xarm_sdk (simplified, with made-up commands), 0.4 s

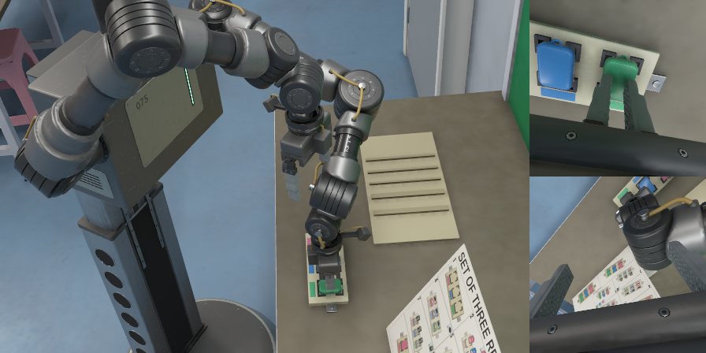R 457 8 421, 0 0 -100, 0 100 0, 110. L 455 56 41, 0 0 -100, 52 -86 0, 15. Camera 986 -834 1349, -44 59 -68, 85 52 -11
right.set_servo_cartesian([456.6, 8.1, 421.1, -180.0, 0.0, -180.0])
right.set_gripper_position(850)
left.set_servo_cartesian([454.6, 56.4, 41.5, 179.9, 0.1, 31.2])
left.set_gripper_position(120)

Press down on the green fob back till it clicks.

right.set_servo_cartesian([456.8, 8.1, 421.1, -180.0, 0.0, -180.0])
left.set_servo_cartesian([454.0, 56.1, 37.3, 180.0, 0.1, 31.2])
